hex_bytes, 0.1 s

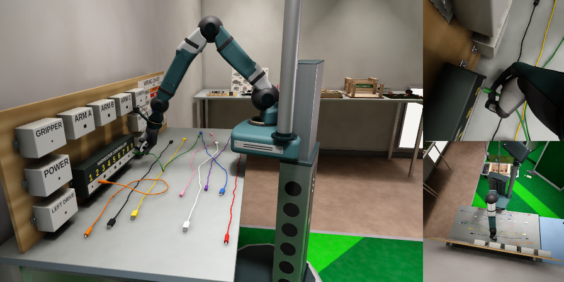R -318 431 1153, -53 67 -53, 17 69 70, 1, tips 17 34 107, 19 54 110, 6 45 63. Base. Camera 491, 0 31 95, 100 1 0

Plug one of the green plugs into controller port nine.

800800800800800800FFF80B81A7E680D7DA7DA800800800800800800
